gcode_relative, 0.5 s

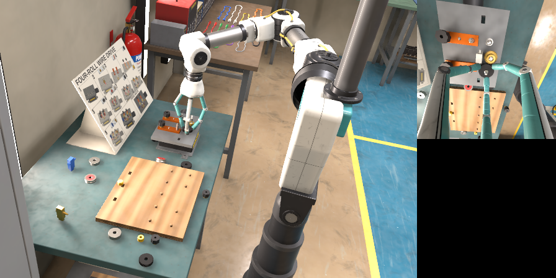R 418 -314 97, 0 0 -100, -95 31 0, 31, tips 0 -22 199, 19 11 199, -19 11 199. Camera 86 879 918, 17 -80 -57, -95 -29 12

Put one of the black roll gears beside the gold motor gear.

G91 G1 X0.3 Y-0.4 Z-6.5 A0.0 B0.0 C0.0 S15.9
